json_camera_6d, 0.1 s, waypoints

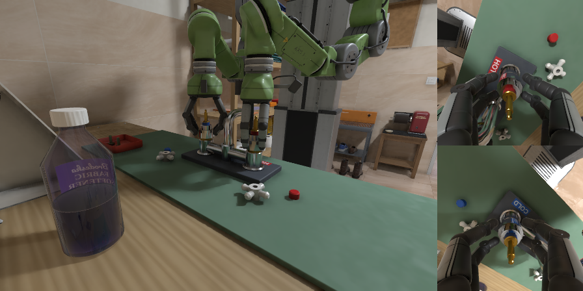R -37 -47 597, 0 95 30, 100 0 1, 40, tips 19 -28 147, 18 28 146, -18 28 146, -18 -28 146. L 85 -13 496, 0 96 30, -24 29 -93, 40, tips 19 28 146, 18 -28 146, -18 -28 147, -18 28 146. Base. Camera 228, 0 -95 -30
{"right": {"position": [-0.037, -0.047, 0.597], "rotation": [-0.008, -0.302, 0.953, 1.000, -0.002, 0.007], "gripper": 0.040, "thumb": [0.019, -0.028, 0.147], "index": [0.018, 0.028, 0.146], "middle": [-0.018, 0.028, 0.146], "ring": [-0.018, -0.028, 0.146]}, "left": {"position": [0.085, -0.013, 0.496], "rotation": [0.970, 0.072, -0.233, -0.244, 0.287, -0.926], "gripper": 0.040, "thumb": [0.019, 0.028, 0.146], "index": [0.018, -0.028, 0.146], "middle": [-0.018, -0.028, 0.147], "ring": [-0.018, 0.028, 0.146]}, "base": [0.000, 0.000, 0.000]}

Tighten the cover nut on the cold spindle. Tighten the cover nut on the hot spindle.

{"right": {"position": [-0.037, -0.046, 0.597], "rotation": [-0.290, -0.286, 0.913, 0.957, -0.086, 0.277], "gripper": 0.040, "thumb": [0.019, -0.028, 0.147], "index": [0.018, 0.029, 0.146], "middle": [-0.018, 0.028, 0.146], "ring": [-0.018, -0.028, 0.146]}, "left": {"position": [0.085, -0.013, 0.496], "rotation": [0.999, -0.014, 0.042, 0.044, 0.298, -0.954], "gripper": 0.040, "thumb": [0.019, 0.027, 0.146], "index": [0.018, -0.028, 0.146], "middle": [-0.018, -0.028, 0.147], "ring": [-0.018, 0.029, 0.146]}, "base": [0.000, -0.001, 0.000]}
